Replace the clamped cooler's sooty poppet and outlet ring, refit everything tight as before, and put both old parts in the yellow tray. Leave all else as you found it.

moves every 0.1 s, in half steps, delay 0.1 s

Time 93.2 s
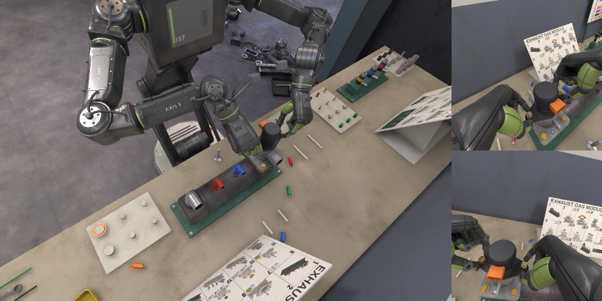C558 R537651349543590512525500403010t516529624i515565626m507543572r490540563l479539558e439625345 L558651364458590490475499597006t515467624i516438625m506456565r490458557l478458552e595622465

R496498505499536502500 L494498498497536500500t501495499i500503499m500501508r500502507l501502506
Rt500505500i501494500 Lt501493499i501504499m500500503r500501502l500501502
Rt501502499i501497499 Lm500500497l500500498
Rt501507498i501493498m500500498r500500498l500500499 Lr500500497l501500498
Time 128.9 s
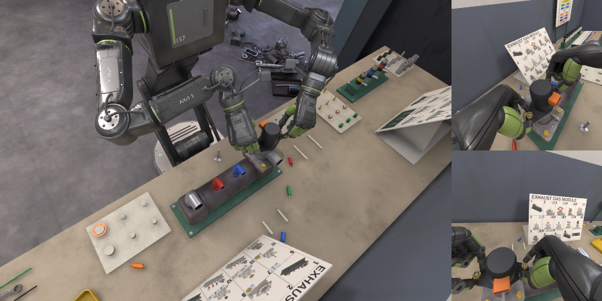C558 R537651349544590504509500400004t515533624i516560626m506543574r490540566l479539559e444627347 L558651364457590496490500600005t515468624i515438625m507457574r490460566l478461559e595622463

Rt500507498i501492497m500500497r500500497l500500497 Lt501497499i501505498m500500499r500500499l501500499
R499498502500498500500 L497498500500498500500t501495499i501506498m500500497r500500497l501500497
R500498500500472500500m500500497r500500497 L497498503500474500500t501493498i501507498e501506508
R500498497500440500500i501493498m500500497r500500497l501501498 L497498507500442500500m500500497r500500497
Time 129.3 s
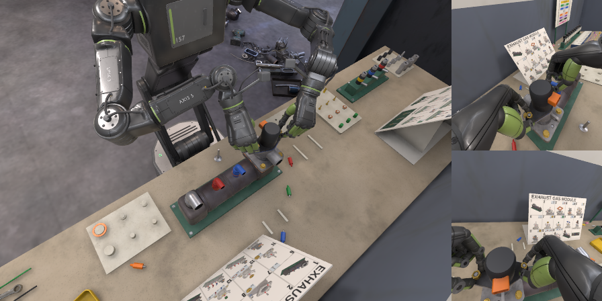C558 R537651349544590505510500401002t515534624i516559625m507543572r490540564l479539557e444627347 L558651364456590495490500599004t515467624i516441625m507457573r490460564l479461558e595622463

R498498496500422500500t501506498m500500497l501501498 L495498509500422500500i501505499m500500497r500500497l500500498
R501498496500414500500m500500497r500500497l501501498 L494498508500414500500m500500497l500500498
R504498495501414498500t501505499m500500497l500500498e465474492 L492496507500414500500m500500497r500500497l501499498
R504498495501418498500 L493496505499418502500t501495499m500500497r500499498l501499498
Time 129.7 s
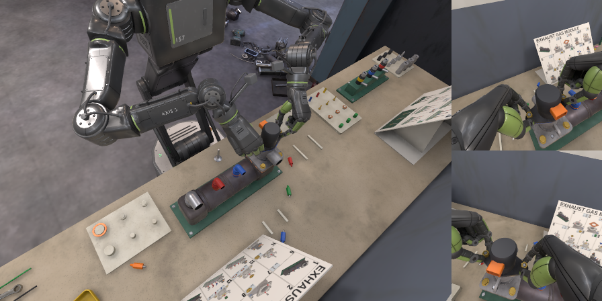C558 R537651348532590529566501425002t515535624i516559625m507544568r490540560l479540554e430623344 L557651365467590472435499576002t515465623i516440625m507457569r490460561l479461555e594625461

R504496498501428498500m500500497r500501498l500501498 L493494505497426500500
R503496500500456497500 L496494505498454499500m500499498r500499499l500499499
R500496503500484497500 L497496503
Rt500507498m500501499r500502499
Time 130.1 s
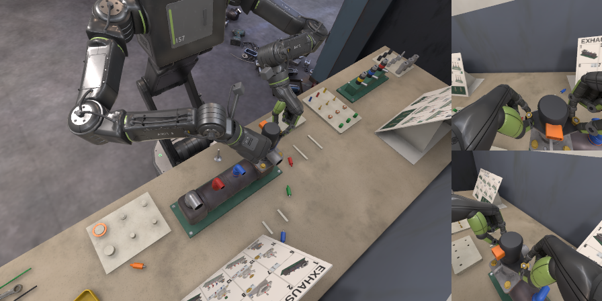C558 R537651348518590540591500459002t516534624i516558625m507544565r490541558l479541552e432622344 L557651365482590460409500541003t514466624i516441625m507456566r490459559l479459553e590627453

Lt502494499i501507498m500500499r500499499l500500499
hold
hold
hold
